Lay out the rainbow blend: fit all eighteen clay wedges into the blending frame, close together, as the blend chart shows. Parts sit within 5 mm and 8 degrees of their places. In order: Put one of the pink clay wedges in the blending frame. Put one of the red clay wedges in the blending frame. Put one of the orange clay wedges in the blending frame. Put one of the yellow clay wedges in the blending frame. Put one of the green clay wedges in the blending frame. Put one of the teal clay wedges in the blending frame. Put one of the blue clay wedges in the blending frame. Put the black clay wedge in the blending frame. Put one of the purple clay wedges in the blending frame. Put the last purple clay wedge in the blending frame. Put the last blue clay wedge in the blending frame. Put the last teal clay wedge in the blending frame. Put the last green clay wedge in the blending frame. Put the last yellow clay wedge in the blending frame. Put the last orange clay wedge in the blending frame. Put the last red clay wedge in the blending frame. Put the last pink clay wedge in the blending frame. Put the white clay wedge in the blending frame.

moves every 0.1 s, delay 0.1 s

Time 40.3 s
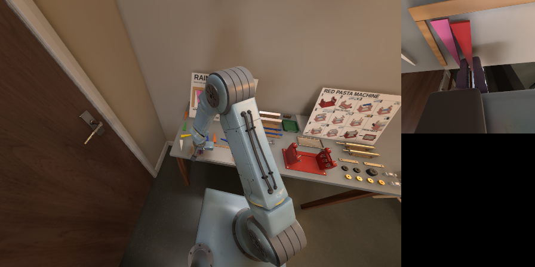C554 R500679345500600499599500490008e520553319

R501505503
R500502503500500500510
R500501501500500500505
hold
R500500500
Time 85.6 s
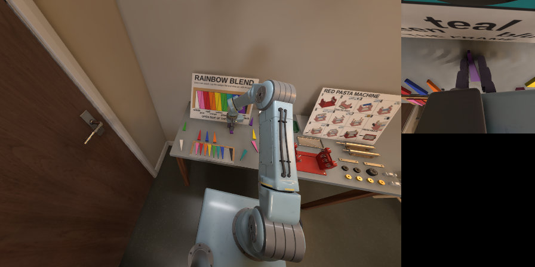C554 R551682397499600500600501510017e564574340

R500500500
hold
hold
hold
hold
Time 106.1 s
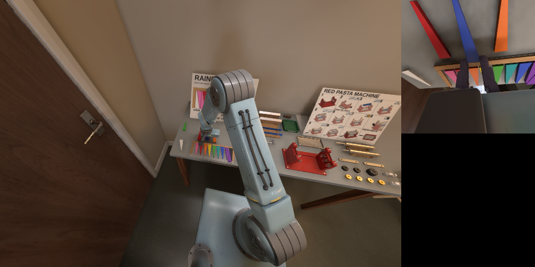C554 R510677365499600500599501488020e523557324

R525490459
R528495453
R528501453
R528506453499501500500
R527508455
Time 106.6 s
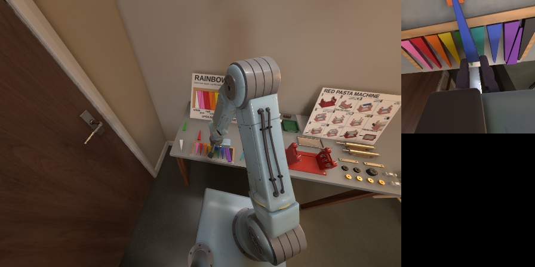C554 R523673343499600500599501487020e531546317

R522507464
R516505475
R509503486
R503502494
R501501498
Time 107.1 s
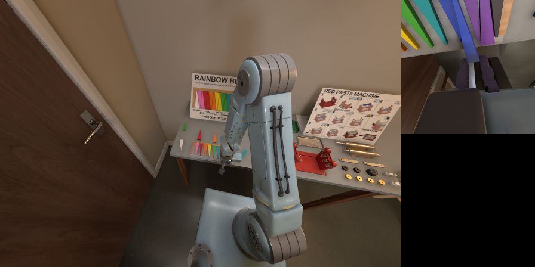C554 R534676326499600500599501486020e537544317

hold
R500500500500501500500
hold
hold
R501504502
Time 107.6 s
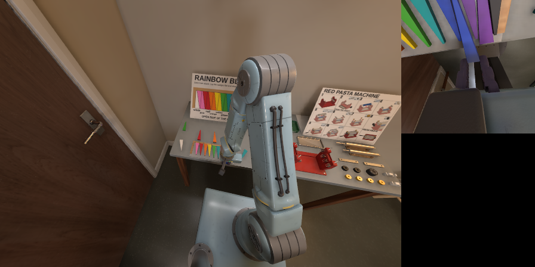C554 R534677326499600500599501485020e537545317

R501508503
R501509505
R500507507
R500504512
R500502516
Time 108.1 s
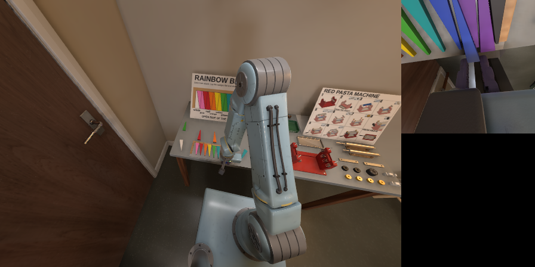C554 R534680328499600500599501485020e538548321

R500501512
R500501505
R500500500
R499500498
R499500497
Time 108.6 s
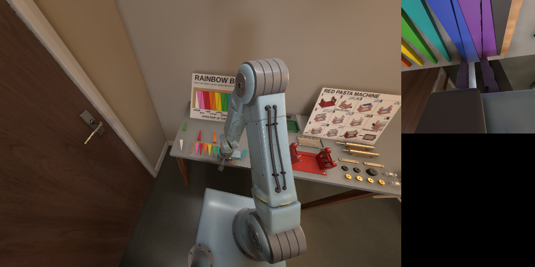C554 R534681332499600499599501485020e538549322

R499500497500500500510
R500500499500500500507
hold
hold
hold
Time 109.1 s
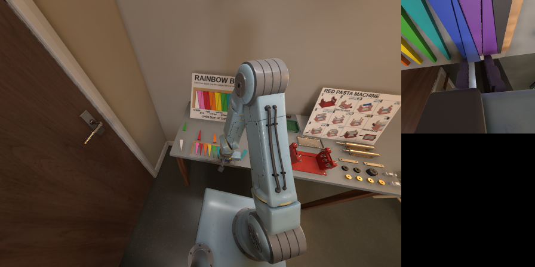C554 R534681331499600500599501485027e537549322

hold
R499492497
R499485495500498500503
R504485498500491500500
R510490504500481500500
R518492508500468499500
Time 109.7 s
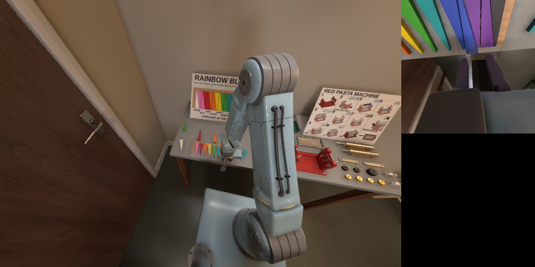C554 R536675331499600500600501500030e540544317

R524493510501456499500
R527495512500452500500
R527497513500452500500
R527499512500451500500
R526501511500451500500
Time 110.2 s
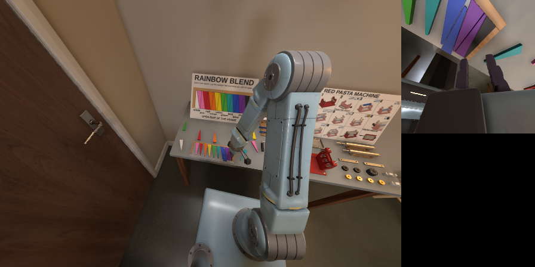C554 R548673337500600500570500571030e553543317

R527503512500451500500
R527504512500451500500
R527504512501451500500
R526505512501452500500
R526506512500452500500
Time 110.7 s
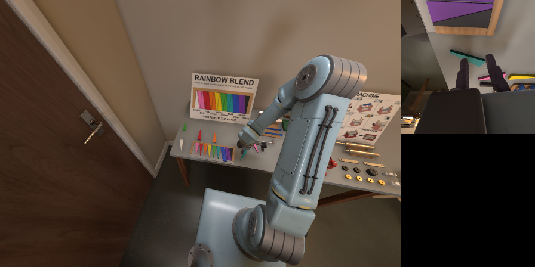C554 R563674343500600500485500599030e574546318

R525506511500454500500
R521505509500463500500
R515503506500472500500
R509502504500483500500
R504501502500493500500
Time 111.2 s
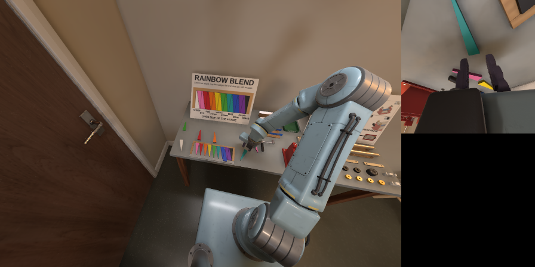C554 R574677348500600500424500565030e593553316

hold
hold
R500500500500500500500
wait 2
R499504500
R499509500
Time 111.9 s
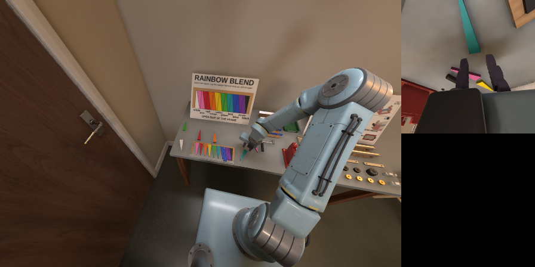C554 R574677348500600500422500563030e594553316

R499511501
R500511500
R499508501
R498504502
hold
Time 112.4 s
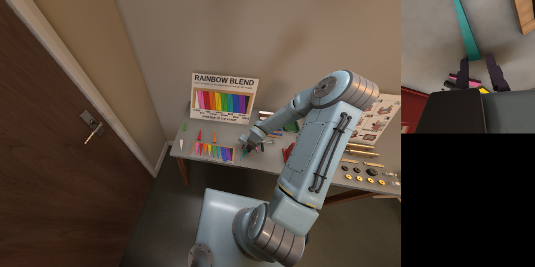C554 R573682349500600500422500563030e592557320

hold
R500500500500500500470
hold
hold
hold
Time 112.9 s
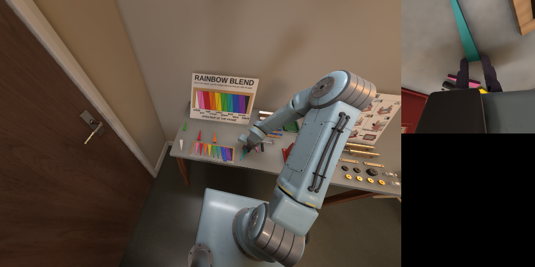C554 R573682349500600500422500563021e592557321

hold
hold
hold
hold
R500492500
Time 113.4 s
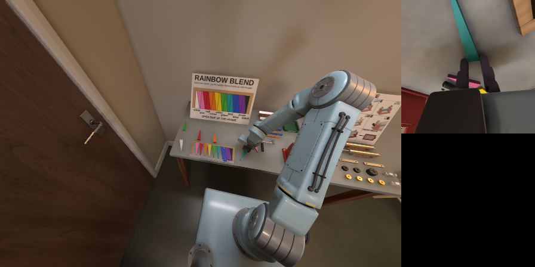C554 R573682349500600500422500563020e592557321

R499485499500501500500
R494484497500509500500
R488488495500519500500
R480490492500531500500
R476491488500540500500
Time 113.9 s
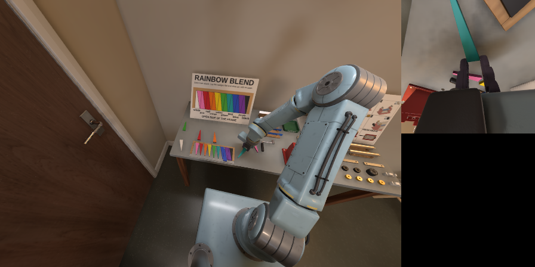C554 R570676347500600500437500578020e589552317

R472492487500544500500
R472494487500546500500
R471497486499548500500
R470499485499548500500
R470501485500549500500
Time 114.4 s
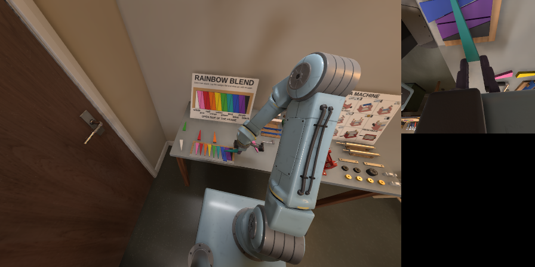C554 R553673339500600500527500596020e564544318

R469502486500550500500
R469504486500550500500
R470505486500549500500
R470505485500549500500
R471505485499548500500
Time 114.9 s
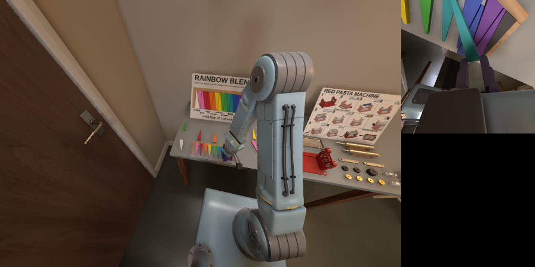C554 R538674332500600500590500543020e545543317

R475505487499541500500
R480504491500531500500
R488502495500518500500
R495501498500508500500
R499500499500503501500
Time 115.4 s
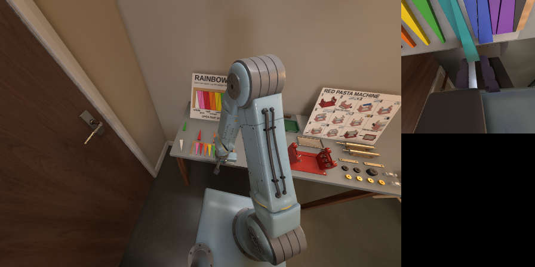C554 R527676327500600500599500486020e531545316

hold
R500500500500500500500
hold
hold
R501503501
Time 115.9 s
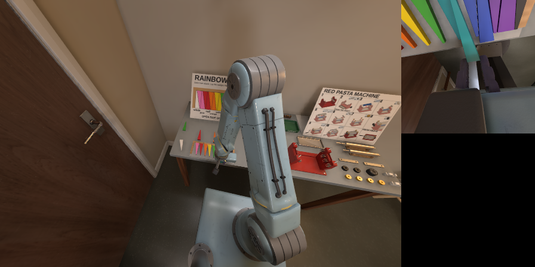C554 R527676327500600500599500485020e531545316

R501507502
R501509504
R500508506
R500506509
R500503510
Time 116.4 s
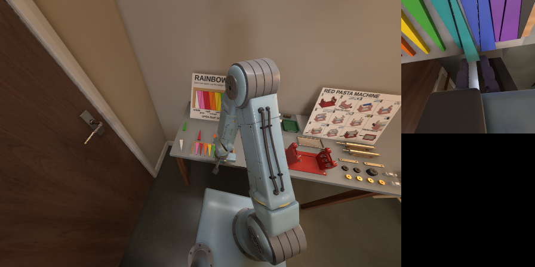C554 R527680329500600500599500485020e531548319

R501500511
R501500510
R500500508
R500500505
R500500501
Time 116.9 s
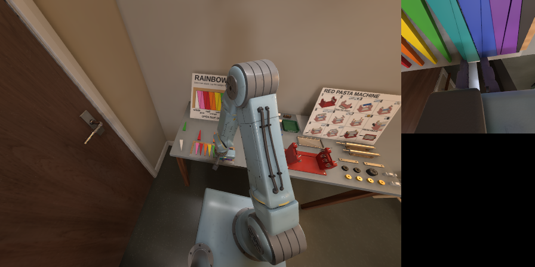C554 R528681334500600499599500484020e532549321

R499500498501500500500
R499500497
R500500497500500500510
R500500499500500500506
hold
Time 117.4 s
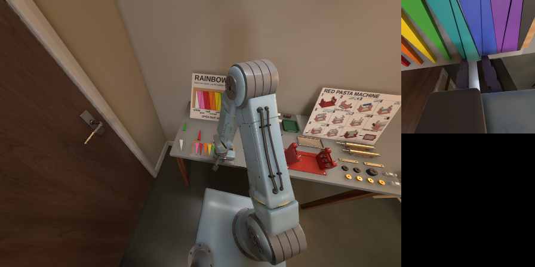C554 R527681333500600500599500484027e532549321

hold
hold
hold
R499492497
R497484496500500500503
R490484504
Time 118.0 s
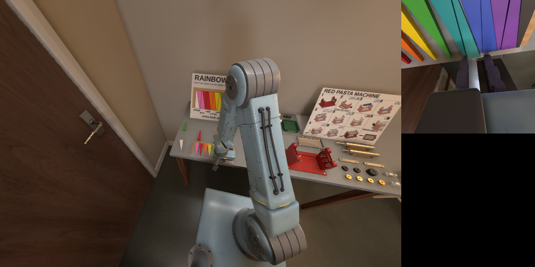C554 R527677332500600500599500484026e532546317

R482489516
R471492530
R461493539
R456495544
R456498544500501500500
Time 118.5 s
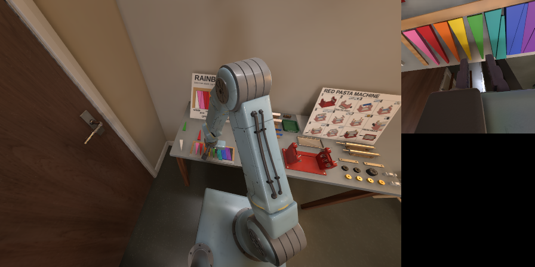C554 R510672348500600500599500484029e522548316

R456501544
R456503544
R457504544
R457505543
R457507542
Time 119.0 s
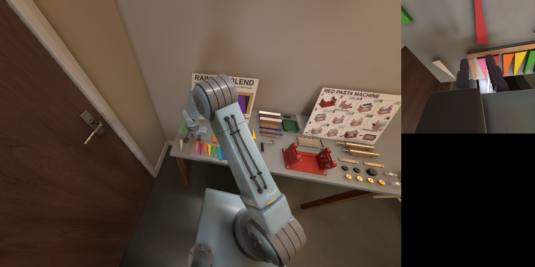C554 R488674370500600499599500483029e512559321

R459507541500501500500
R467506534
R476504525
R486502515501500501500
R494502506
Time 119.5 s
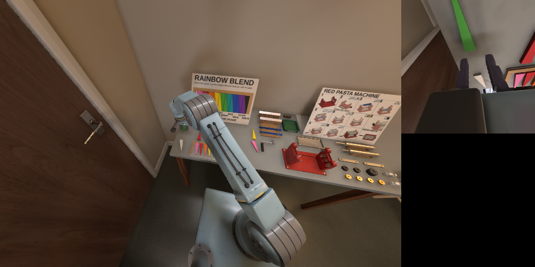C554 R470676388500600499598500483029e502580328

hold
hold
hold
R500504501
R500509501
R501512500
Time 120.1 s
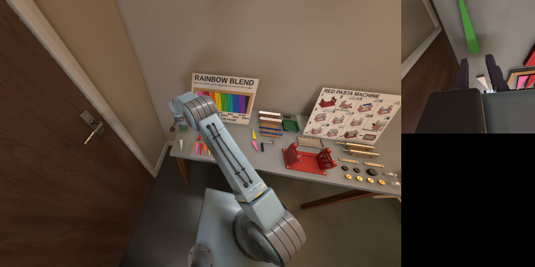C554 R469677388499600500598501483029e502581329

R501511499
R501508499
R502504500
R502502500
hold
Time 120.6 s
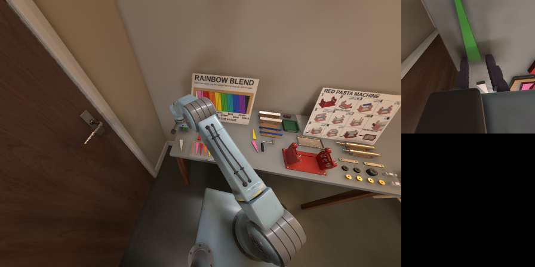C554 R470682388499600500598501483029e501584330

R500500500
R500499500500500500471
hold
hold
hold
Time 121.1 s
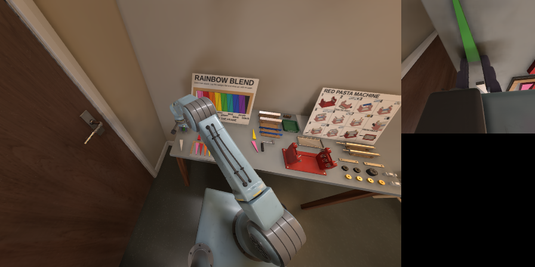C554 R470682388499600500599501483021e501584330

hold
hold
hold
hold
R500492500
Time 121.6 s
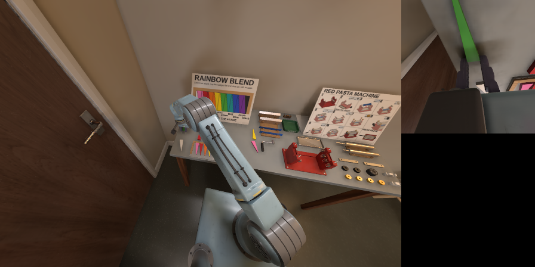C554 R470682388499600500599501483020e501584330

R501484499
R508483492
R516488482
R525489470
R533490460
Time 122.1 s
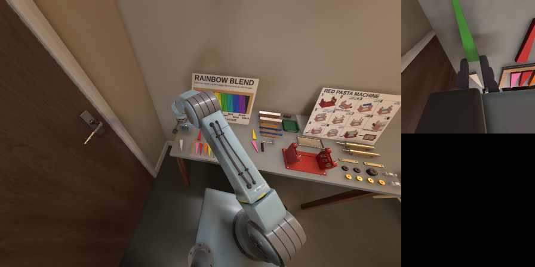C554 R475675383499600500599501483020e504575327

R537492456
R538495455499499500500
R538499454
R538501454
R538503454
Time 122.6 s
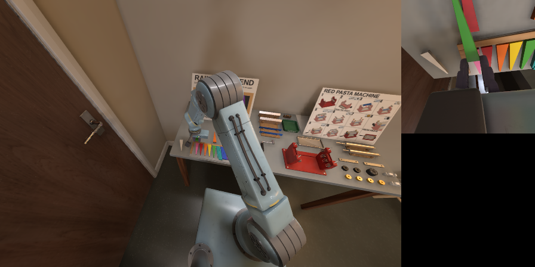C554 R498673356499600500599501484020e515553317

R538504455500499499500
R538506454
R537506455
R531505463
R522503474
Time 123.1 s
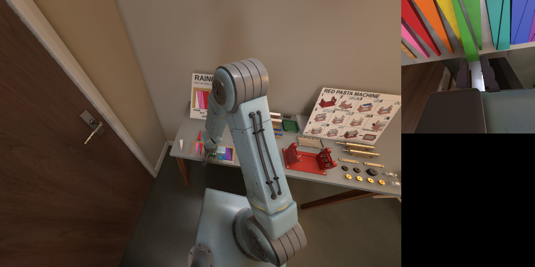C554 R516675334500600500599500484020e523546314

R512503485499499500500
R505501494
R502501498
hold
R500500500
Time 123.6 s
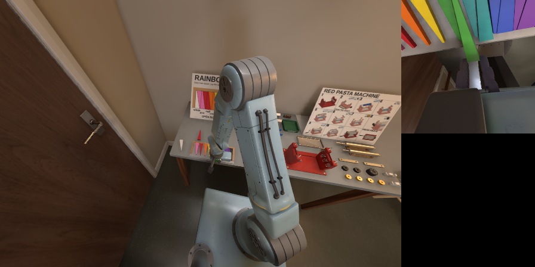C554 R521676328500600499599500485020e527545315

hold
R500500500
R500504501
R500509503
R500510505
R501507507
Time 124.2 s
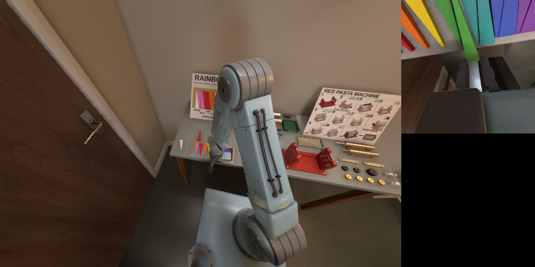C554 R521679329500600499599500485020e526547316

R501504512
R500502517
R500501513
R500501506
R500500500
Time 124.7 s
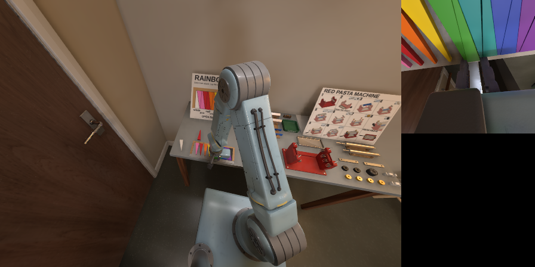C554 R521680335500600499599500485020e527550320

R499500497501500500500
R499500496
R499500498500500500510
R500500499500500500506
hold
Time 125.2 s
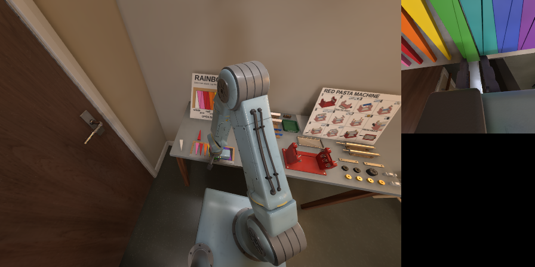C554 R521681334500600500599500485024e526550319

hold
hold
hold
R499492497
R500484496500500500503
R508484502
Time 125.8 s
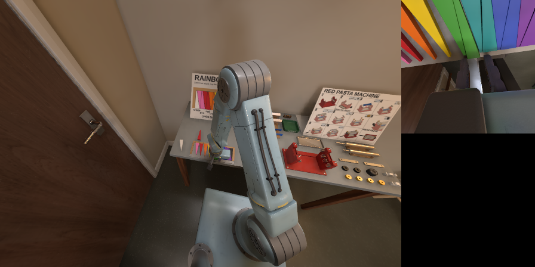C554 R521678333500600500599500485026e527548318

R519489511
R534492520499501500500
R544493526
R549495529500501500500
R550498530
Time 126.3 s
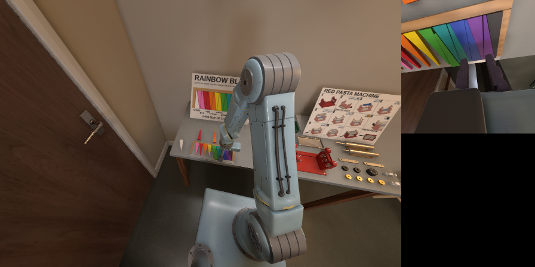C554 R537673342500600499599500484029e539544317

R550501529500501500500
R551503529500502500500
R550505529
R549505529500501500500
R549506529500502500500
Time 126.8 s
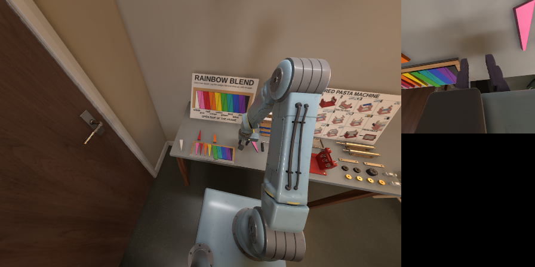C554 R564674358499600499598501482029e561549323

R548507528
R538506522
R527504516
R515502509501501499500
R507501504
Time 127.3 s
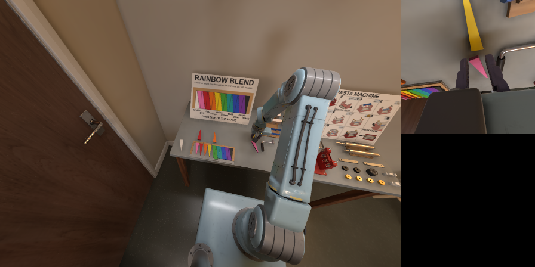C554 R585677370499600499598501480029e576557327

hold
R500500501500500500500
hold
hold
R499505500
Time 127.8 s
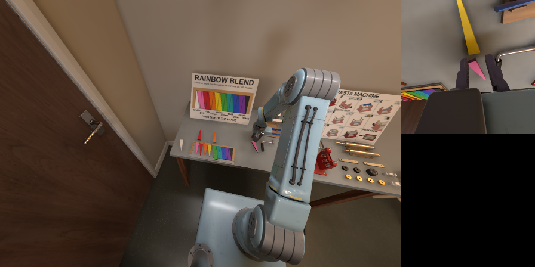C554 R585677371500600500598500480029e576558328

R499510500
R500511500
R501510500
R501507500
R502504500
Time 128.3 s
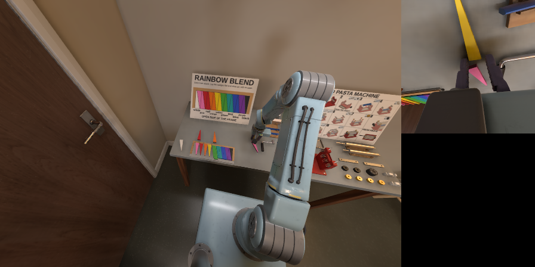C554 R585682371500600500598500480029e577561330

hold
hold
R500500500500500500471
hold
hold
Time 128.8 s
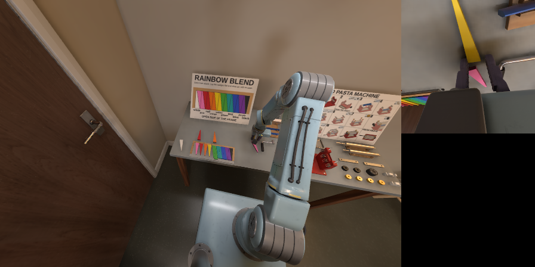C554 R586682371500600500598500480026e577561330

hold
hold
hold
hold
hold
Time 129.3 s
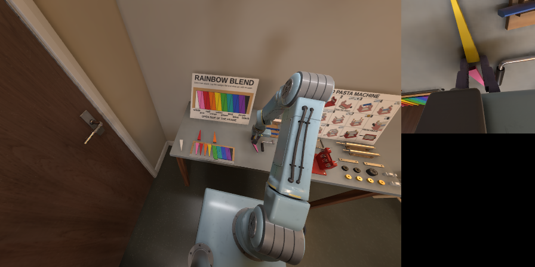C554 R586682371500600500598500480020e577561330

R500492500
R498484499
R490483494
R478487488
R463490479500499500500
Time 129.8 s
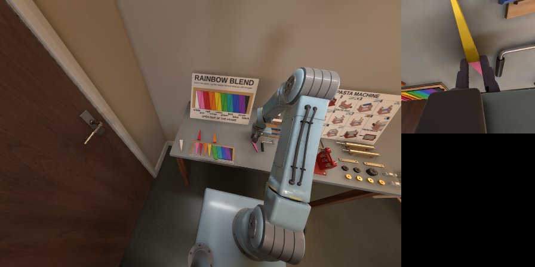C554 R583676369500600500598500480020e576557327

R451490472
R446492469500499500500
R445496469
R445499469499499500500
R445501469
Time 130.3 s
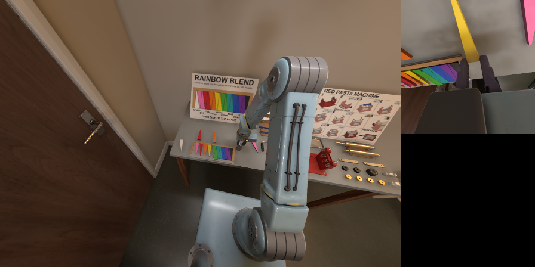C554 R556673354500600500598500481020e558547322

R445503469500499500500
R446505469
R445506469500499501500
R447507470
R457506475499499500500
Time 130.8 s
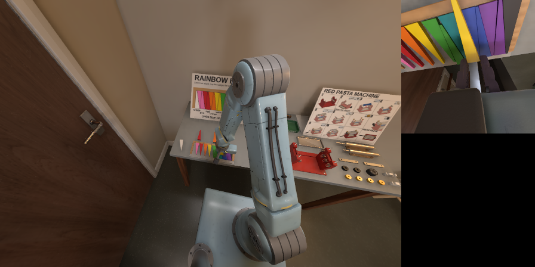C554 R526675337500600500598500482020e534545317

R470504482
R484502491500499500500
R493501497
R498500499
hold
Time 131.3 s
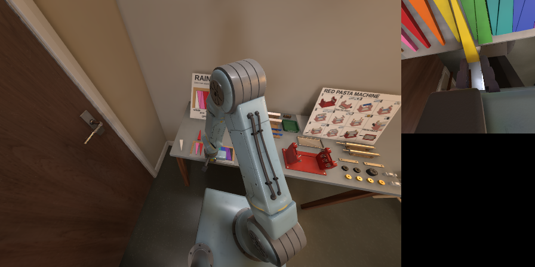C554 R515677330500600499599500484020e521546313

hold
hold
R500504502
R501508504
R501509505
R501507507
